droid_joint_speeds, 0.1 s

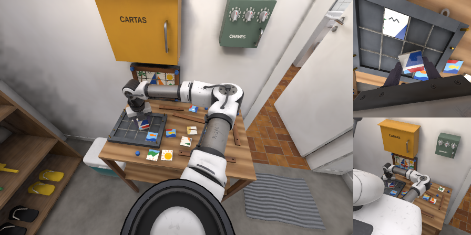R joints 30 94 -98 107 -89 81 54, 687 188 69, 0 0 -100, 39 -92 0, 53. Torso joints 643. Base. Camera 248 1 631, 65 1 -76, 2 -100 0

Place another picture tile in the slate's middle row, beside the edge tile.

[-0.39, -0.13, 0.04, -0.36, -0.10, 0.04, 1.24, 0.61, -0.005, 0.000, 0.000, 0.00]
